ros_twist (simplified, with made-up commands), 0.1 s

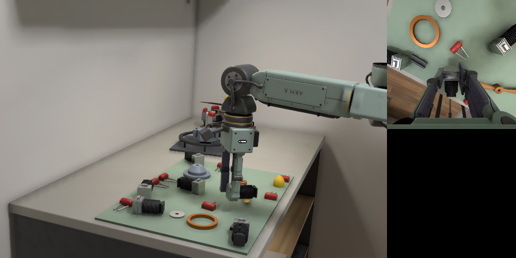R 545 321 62, 1 0 -100, 57 -82 0, 31. Base. Camera 260 1296 442, 36 -90 -24, -92 -38 5

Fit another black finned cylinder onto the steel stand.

twist: {linear: {x: 0.145, y: -0.200, z: 0.055}, angular: {x: 0.00, y: 0.00, z: 0.18}}
gripper: {position: 0.019}
cmd_vel: {linear: {x: 0.000, y: 0.000}, angular: {z: 0.00}}
